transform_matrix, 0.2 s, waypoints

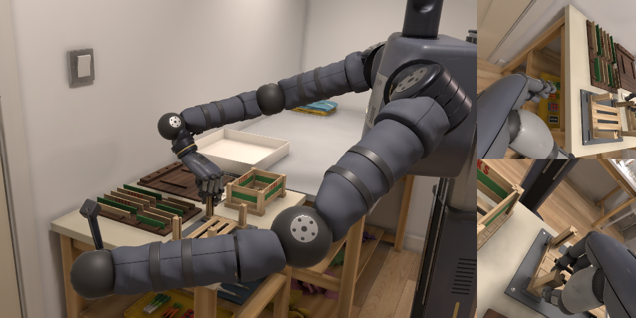R 500 -97 65, -4 4 -100, -93 36 5, 8, tips 16 32 125, 16 64 126, 7 45 63, -10 43 56, -22 42 50. L 567 279 112, -50 -83 -26, -81 33 49, 96, tips 15 12 123, 21 -106 124, 4 -106 125, -13 -107 122, -28 -104 102. Camera 314 1068 609, 9 -94 -34, -99 -11 4
right matrix: -0.358 -0.933 -0.041 0.500 -0.933 0.356 0.045 -0.097 -0.027 0.055 -0.998 0.065; gripper: 0.008; thumb: 0.016 0.032 0.125; index: 0.016 0.064 0.126; middle: 0.007 0.045 0.063; ring: -0.010 0.043 0.056; little: -0.022 0.042 0.050
left matrix: 0.318 -0.808 -0.496 0.567 -0.450 0.332 -0.829 0.279 0.834 0.487 -0.258 0.112; gripper: 0.096; thumb: 0.015 0.012 0.123; index: 0.021 -0.106 0.124; middle: 0.004 -0.106 0.125; ring: -0.013 -0.107 0.122; little: -0.028 -0.104 0.102

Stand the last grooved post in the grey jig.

right matrix: -0.358 -0.933 -0.042 0.500 -0.933 0.356 0.046 -0.097 -0.028 0.055 -0.998 0.069; gripper: 0.014; thumb: 0.016 0.026 0.125; index: 0.016 0.067 0.126; middle: 0.007 0.044 0.070; ring: -0.010 0.040 0.059; little: -0.022 0.041 0.053
left matrix: 0.318 -0.808 -0.496 0.567 -0.451 0.332 -0.829 0.279 0.834 0.487 -0.258 0.112
